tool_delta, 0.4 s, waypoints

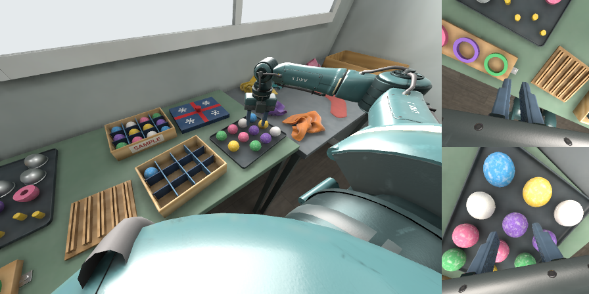R 146 391 494, 1 100 -1, 100 -1 -8, 52. L -498 236 31, 0 100 0, 66 0 75, 15. Base. Head -29 48. Camera 460, 0 74 67, 100 0 0

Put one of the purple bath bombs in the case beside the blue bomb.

R504499537500500499500 L500500500 B500500500 E500500
